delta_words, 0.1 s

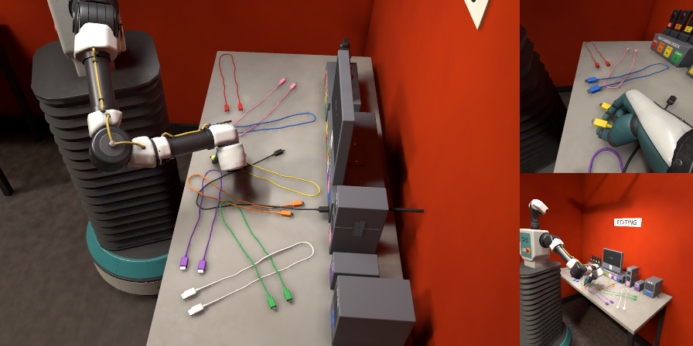R -134 1075 1061, -49 83 27, 48 1 88, 6, tips 16 32 125, 15 61 125, 6 43 74, -10 40 66, -22 39 59. Base. Camera 1089, 0 73 68, 100 0 0

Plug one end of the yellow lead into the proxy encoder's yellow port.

R down 1 tipaway 0 close 6t499505499i501495500m500500499r500500500l501500499 B500500500
